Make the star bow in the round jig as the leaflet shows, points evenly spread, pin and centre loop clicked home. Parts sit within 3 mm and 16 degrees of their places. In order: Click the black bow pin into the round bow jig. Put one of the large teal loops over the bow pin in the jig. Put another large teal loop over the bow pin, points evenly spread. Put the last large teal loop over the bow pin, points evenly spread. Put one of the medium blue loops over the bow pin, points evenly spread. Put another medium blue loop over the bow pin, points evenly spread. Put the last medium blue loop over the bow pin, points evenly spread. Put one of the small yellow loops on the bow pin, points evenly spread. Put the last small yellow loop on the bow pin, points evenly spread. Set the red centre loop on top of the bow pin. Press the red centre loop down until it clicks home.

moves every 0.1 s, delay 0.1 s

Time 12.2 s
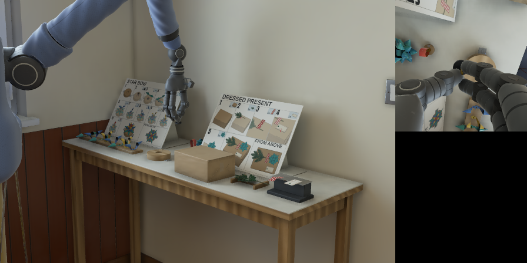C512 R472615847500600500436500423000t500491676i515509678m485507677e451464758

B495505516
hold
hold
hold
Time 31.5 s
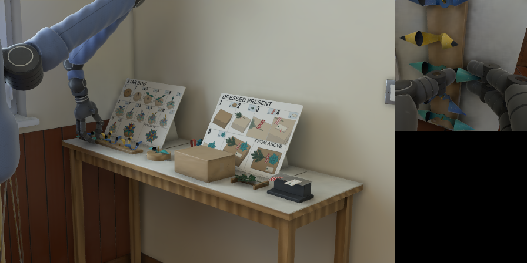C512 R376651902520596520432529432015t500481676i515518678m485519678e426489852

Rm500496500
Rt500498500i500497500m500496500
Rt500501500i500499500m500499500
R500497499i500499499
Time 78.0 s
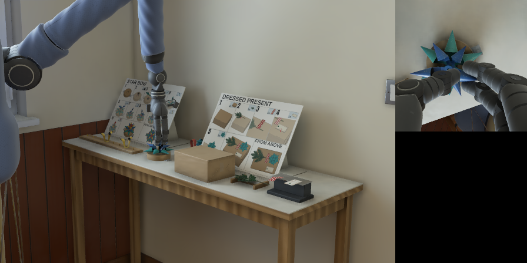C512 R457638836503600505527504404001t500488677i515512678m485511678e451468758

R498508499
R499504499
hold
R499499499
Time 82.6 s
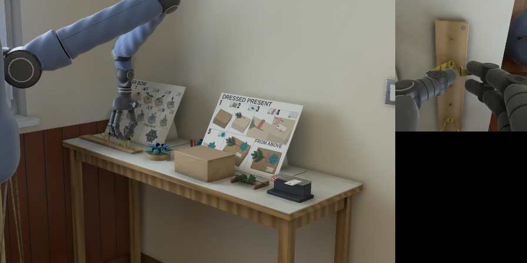C512 R415640870496600496428494431013t500482677i515517678m485517678e462493794

R499505499
R499501499
hold
R499499499
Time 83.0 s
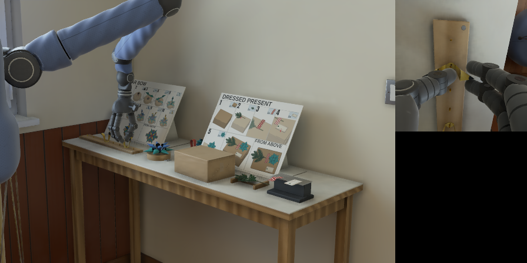C512 R415644870496600496428494431013t500482677i515517678m485517678e463495795

hold
Rt500505500i500496500m500496500
Rt500506500i500495500m500495500
Rt500506500i500495500m500495500
Rt500506500i500495500m500495500
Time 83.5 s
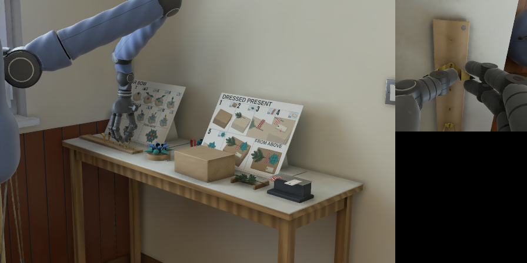C512 R415644870496600496428494431009t500484677i515515678m485515678e463495795

R499497499t500505500i500495500m500495500
R499493499t500501500i500499500m500499500
R499487499t500500499i500500499
R499478499
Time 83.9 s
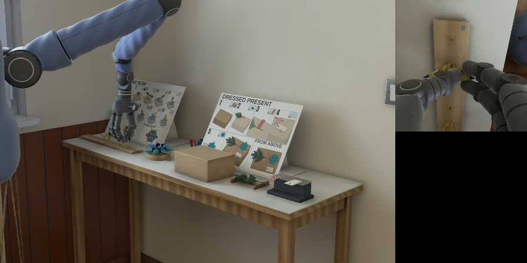C512 R415643870496600496428494431000t500490677i515510679m485510679e463495795

R501470497500501500500t500503499i500498499m500498499
R509466491500506500500i500498500
R520467482500512500500e491473466
R532477473500516500500
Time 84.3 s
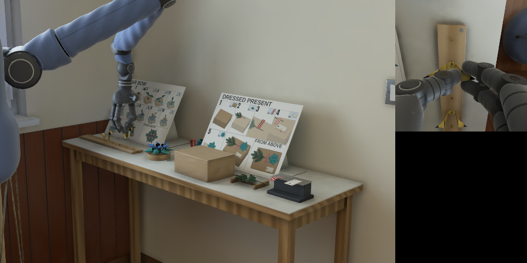C512 R415633869496600496426494432000t500490677i515510678m485510678e460486787

R541489467500518500500
R544497465499520500500
R544499465499523500500
R538499468499523500500
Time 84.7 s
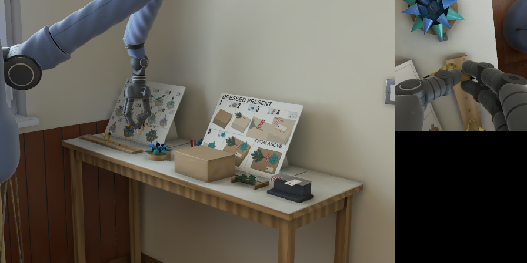C512 R433626856494600498410494457000t500490677i515510678m485510678e457478767

R532498472500522499500
R524502479500519499500
R517507485499516499500
R510510492499512499500
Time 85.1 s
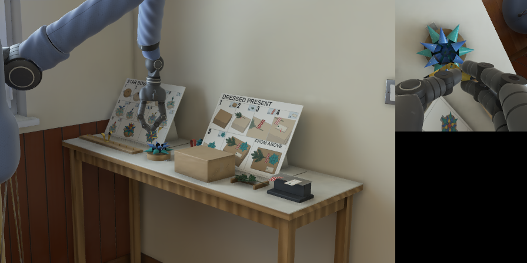C512 R448626844494600500401494488000t500490677i515510678m485510678e456475753

R503509497
R499505499500502500500
hold
hold
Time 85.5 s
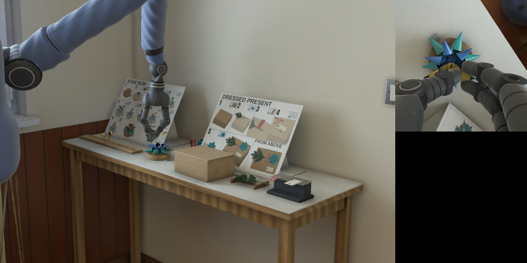C512 R451630842494600500400494500000t500490677i515510678m485510678e457477752

hold
hold
R500500500501500499500
hold
R500501499501501499500
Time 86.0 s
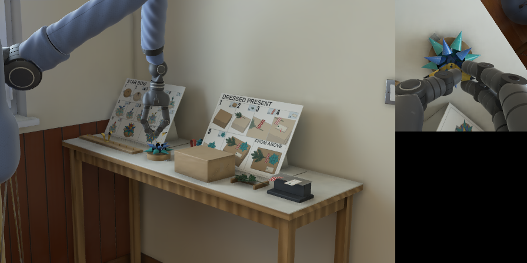C512 R451630842494600500400494500000t500490677i515510678m485510678e457478752

R500503499
R500505499501500500500
R499507499
R499508499
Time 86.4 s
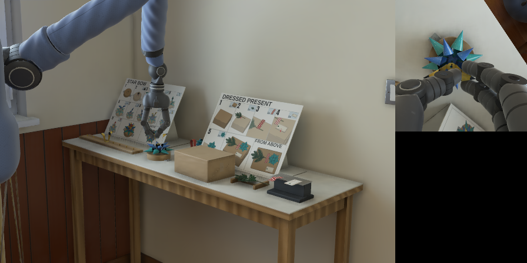C512 R451632842495600502400495501000t500490677i515510678m485510678e458479752

R499509499
R499507500
R499504500
hold
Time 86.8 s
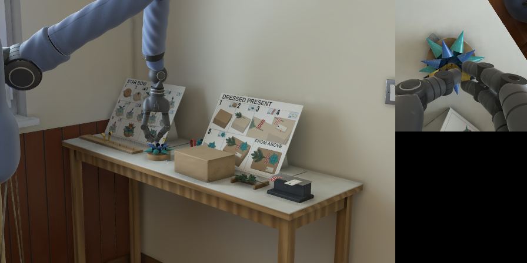C512 R451637842495600502400495501000t500490677i515510678m485510678e459481754

hold
hold
Rt500501500i500499500m500499500
R497499499t500497500i500502500m500502500
R496498499t500493500i500505500m500505500
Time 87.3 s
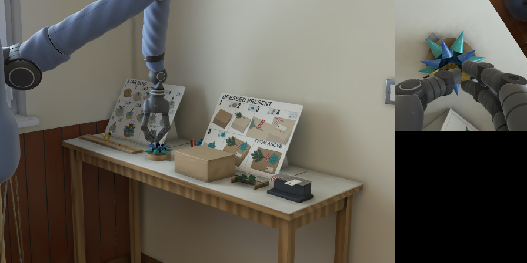C512 R451637842495600502400495501000t500490677i515510678m485510678e459481754

R496496499t500493500i500506500m500506500
R497493499
R498490499
R499484500
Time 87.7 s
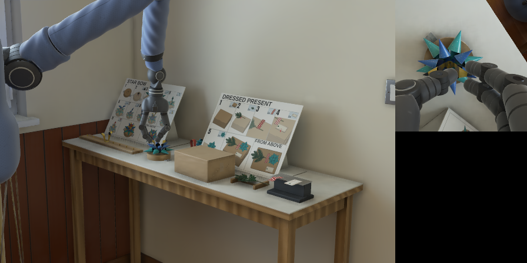C512 R450637842495600502400495501009t500483677i515515678m485515678e459481754

R497480502
R488484509500499500500
R478491518500498500500
R471497526500494500500
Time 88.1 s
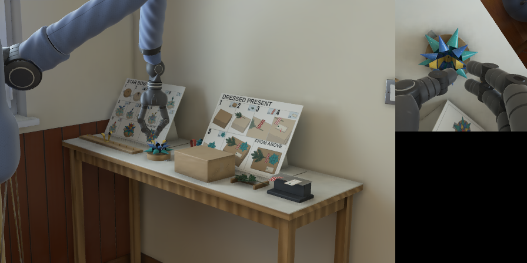C512 R448629844495600502400495500012t500482677i515516679m485516678e457478752

R466501531499489500500
R460503535499486500500
R456503538500484500500e511522548
R458502536500484500500
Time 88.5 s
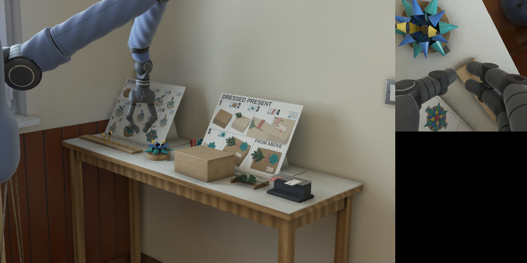C512 R433630857495600500401495486012t500482677i515516679m485517678e461484767

R461501533500485500500
R466501528500487500500
R472501523500488501500
R477501520501490501500e506526525
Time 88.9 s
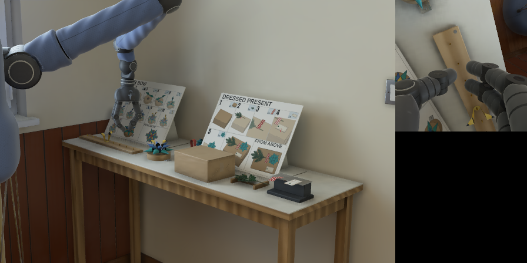C512 R416631872496600498407495464012t500482677i515516679m485517678e464494787

R478500519501491500500e505525524
R477500519500491500500e500517528
R478500518500491500500e494506529
R479500517500491500500
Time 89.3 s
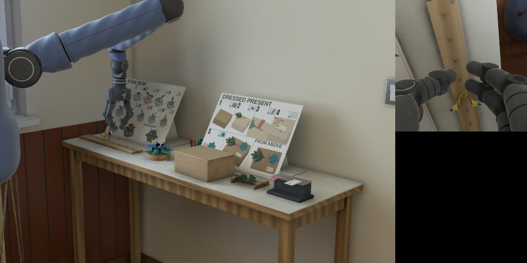C512 R408632880495600498413495452012t500482677i515516679m485517678e465502800

R479500517500491500500
R477500519501490501500e480485531
R475500521501489501500e476480533
R477502519500491500500e480489531
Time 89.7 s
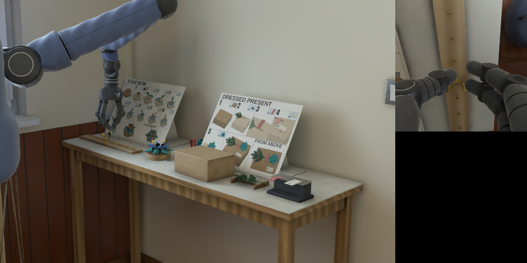C512 R397633890496600496422494438012t500482677i515516679m485517678e457496814

R481506516500494501500e486498525
R488508510501497501500
R495507503
R498504500
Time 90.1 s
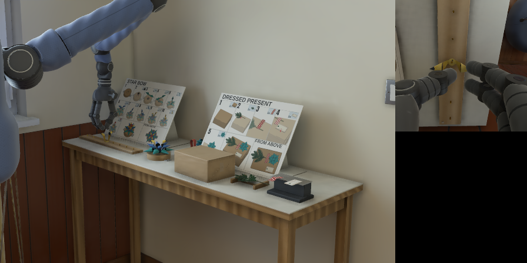C512 R389636897496600495428494430012t500482677i515516679m485517678e449492826

hold
hold
R499499498
R500501498
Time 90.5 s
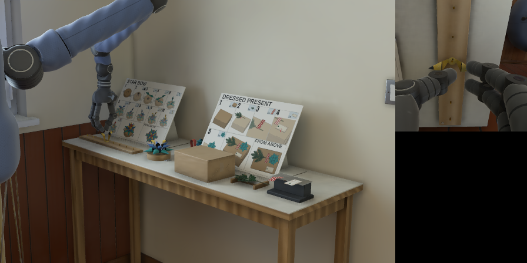C512 R389638897496600496428494430012t500482677i515516679m485517678e449493827

R500503498
R500506497500501500500
R499508497
R499509498
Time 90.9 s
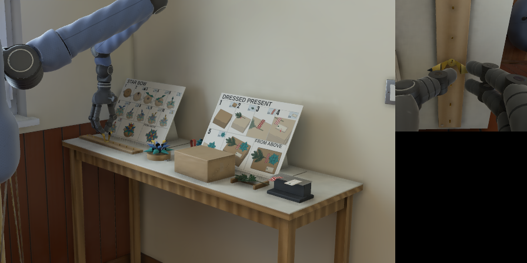C512 R389640897496600496428494431012t500482677i515516679m485517678e449494827

R499507499
R499504499
R499502498
hold
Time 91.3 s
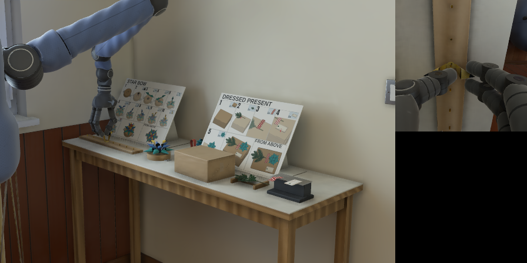C512 R389643896496600496428494431012t500482677i515516679m485517678e449496829

R500499499
hold
hold
Rt500506500i500495500m500495500
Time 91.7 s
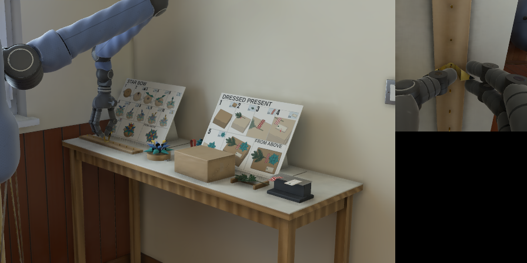C512 R389644896496600496428494431012t500482677i515516679m485517678e449496829

Ri500494500m500494500
Rt500506500i500494500m500494500
Rt500505499i500494499m500494499
R499498499t500502499i500498499m500498499
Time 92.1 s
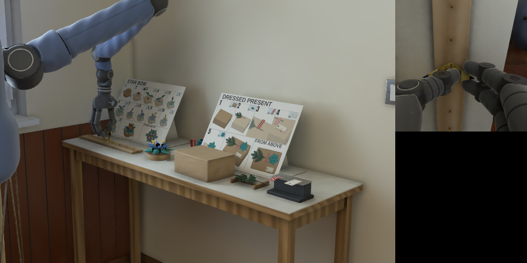C512 R389644896496600496428494431001t500488677i515511679m485512678e449496829

R499493499
R499486499
R499476499
R500468498e504493486
